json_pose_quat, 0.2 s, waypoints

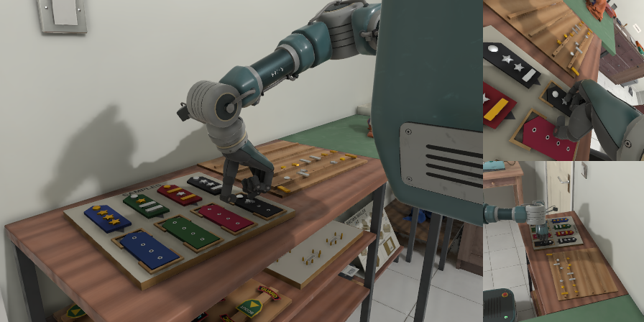R 452 -53 877, -1 14 -99, 3 -99 -14, 20, tips 17 23 106, 16 73 110, 7 44 74, -10 41 66, -21 39 60. Base. Camera -36 399 1175, 70 -65 -30, -68 -73 -1
{"arm": {"position": [0.452, -0.053, 0.877], "rotation": [0.068, -0.998, -0.017, 0.003], "gripper": 0.020, "thumb": [0.017, 0.023, 0.106], "index": [0.016, 0.073, 0.110], "middle": [0.007, 0.044, 0.074], "ring": [-0.010, 0.041, 0.066], "little": [-0.021, 0.039, 0.060]}, "base": [0.000, 0.000, 0.000]}

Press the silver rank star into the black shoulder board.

{"arm": {"position": [0.452, -0.055, 0.885], "rotation": [0.069, -0.997, -0.017, 0.003], "gripper": 0.021, "thumb": [0.017, 0.022, 0.106], "index": [0.016, 0.072, 0.108], "ring": [-0.010, 0.040, 0.066]}}
